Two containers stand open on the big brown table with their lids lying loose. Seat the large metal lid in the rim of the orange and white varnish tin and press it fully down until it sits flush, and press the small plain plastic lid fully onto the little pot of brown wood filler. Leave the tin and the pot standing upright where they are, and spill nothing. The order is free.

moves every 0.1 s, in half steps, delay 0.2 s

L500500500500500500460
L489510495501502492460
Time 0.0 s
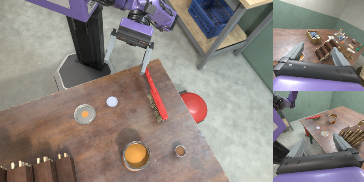C564 R396641367587544479487480403094e306629449 L509616323474524406404487523094e557664421

L474528489502506482460
L459546481502508469481
L448558474503510461500
L442564471504512455500
L440566471504512453500
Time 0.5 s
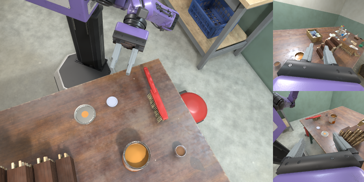C564 R396641367587544479487480403094e306629449 L504622320474528407404499526036e558661420

L438568472504514453500
L440568471504512453500
L440568473504514453500
L442570473504512453500
L442572475504514453500
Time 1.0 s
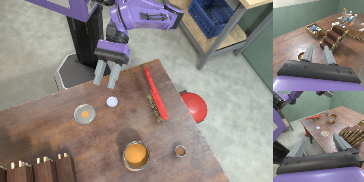C564 R396641367587544479487480403094e306629449 L492635315477539411411529535036e560652413

L447576479504514453500
L449582482502516453500
L454586488502516453500
L459594493502518453500
L464598499502518455500
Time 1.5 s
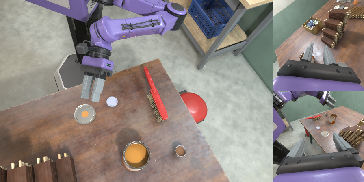C564 R396641366587544479487480403094e306629449 L481650310483547413428554544036e558644404

L468606504500520456500
L473610509500520456500
L476618515500522456500
L480622519501522458500
L483626522501524458500
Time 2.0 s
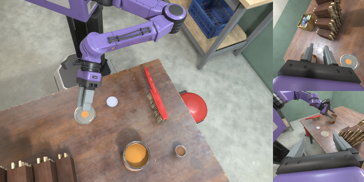C564 R396641367587544479487480403094e306629449 L475671311487552416455572552036e556640397

L485628524501524458500
L485630526501524458500
L487630526501524458500
L487622524501522460500
L489608522499520464500
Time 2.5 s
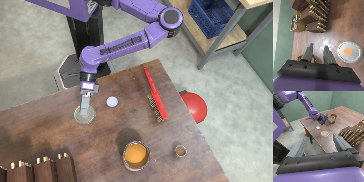C564 R396641367587544479487480403094e306629449 L472696315490556418486581557036e552639389

L492580515501516474500
L495546511
L499520504
hold
hold
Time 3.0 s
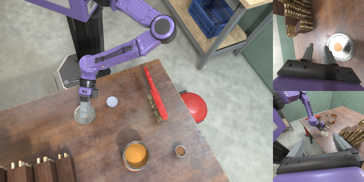C564 R396641366587544479487480403094e306629449 L470711318491557419506582557036e546639381

hold
hold
L498522500e491508493
L498544502e482512482
L496560502e476514473
L498558500e477514475
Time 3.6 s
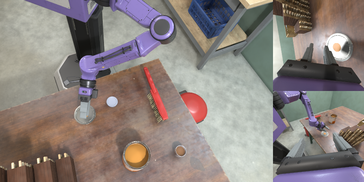C564 R396641367587544479487480403094e306629449 L470714318491558419506582557036e545640380

L498542502
L498524502
L495512507500502500500
L489512511502506500500
L480512519502510500500
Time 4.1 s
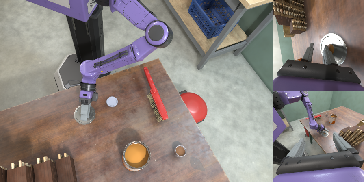C564 R396640367587544479487479403094e306629449 L470720318491556418506583556035e542641376

L473512528502512500500
L464512535502514500500
L459512542502518500500
L453512544504520501500
L449512547504522501500
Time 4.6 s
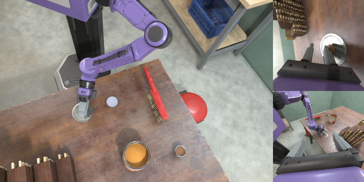C564 R396641367587544479487479403094e306629449 L465720322486555418510584554035e541642375

L446514551504524501500
L443514556504526501500
L443514558502526500500
L441514556502526500500
L443514556502526500500
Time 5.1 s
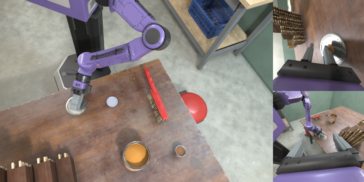C564 R396641367587544479487479403094e306629449 L455720331473554420518584551034e538642373

L445514555502524502500
L448512553502522502500
L452512548502522502500
L455512544504520501500
L463514539504518499500
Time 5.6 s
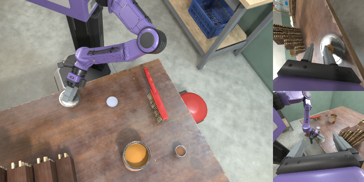C564 R397641367587544479487479403094e306629449 L445720341462552424525585546034e534643370

L468512532504514499500
L475512525504512499500
L482512518
hold
hold
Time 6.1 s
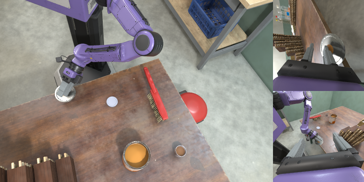C564 R396641367587544479487479403094e306629449 L440720346455552428529585544034e531644368

hold
hold
L496494502e511500507
L499480506502500500500e513498510
L500474518498498502500e513500508
L506474530491492505500
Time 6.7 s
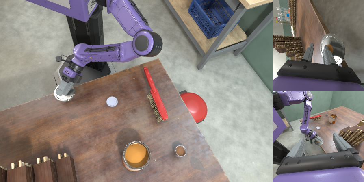C564 R396641367587544479487479403094e306629449 L439720347454553428529585544035e532644368

L512484547481486508500
L515492559471480514500
L516498564466476516500
L515498569464474519500
L515502571464472519500
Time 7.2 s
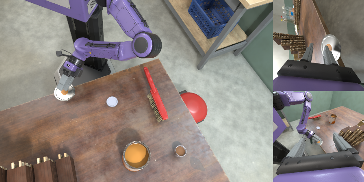C564 R396640367587544479487480403094e306629449 L441716354458543420522590537036e527650366

L515508569464472519500
L513526557464472517500e471642556
L511544541464472515500e492642580
L509556525465474512500e501628591
L508556513469478510500e501602585
